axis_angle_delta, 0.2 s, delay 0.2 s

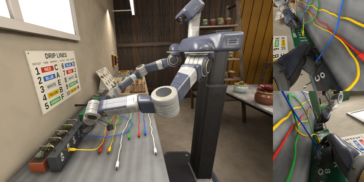R 680 -6 37, 64 29 -71, -4 94 34, 2, tips 19 34 107, 19 57 108, 6 45 62, -10 43 56, -22 42 51. L 676 269 34, 61 13 -78, 2 98 17, 2, tips 18 -35 107, 18 -59 108, 6 -45 62, -10 -43 56, -22 -42 50. Base. Camera 366 846 458, 3 -95 -30, -100 -2 -4

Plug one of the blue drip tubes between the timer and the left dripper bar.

right position: 1.0 -0.2 0.0; rotation: -0.18 -0.17 -0.97 0.2; gripper: 0.0; thumb: 0.0 1.7 -1.0; index: 0.3 -1.5 -0.9; middle: 0.0 0.0 0.0; ring: 0.0 0.0 0.0; little: 0.1 -0.1 0.1
left position: 0.9 0.1 0.0; rotation: 0.12 -0.81 0.58 0.2; gripper: 0.0; thumb: 0.0 -1.5 -0.9; index: 0.3 1.4 -0.9; middle: 0.0 0.0 0.1; ring: 0.0 0.1 0.0; little: 0.0 0.1 0.1
